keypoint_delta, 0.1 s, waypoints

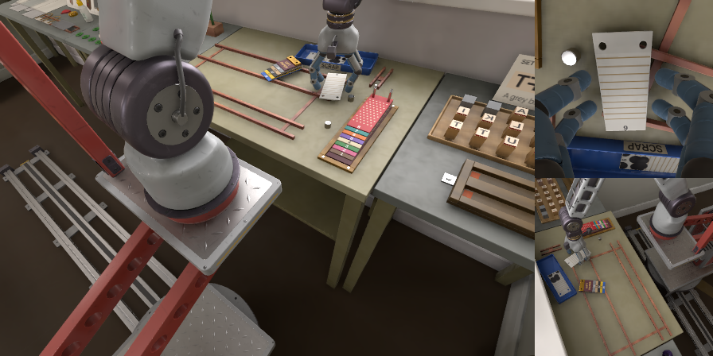R 136 420 644, 0 100 0, -94 0 33, 64, tips 19 -40 146, 18 40 147, -18 39 146, -18 -40 146. Base. Camera 1225, -9 78 61, 99 11 0

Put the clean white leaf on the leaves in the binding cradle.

R500504500504500499496500501t500500500i500500500m500500500r500500500 B500500500
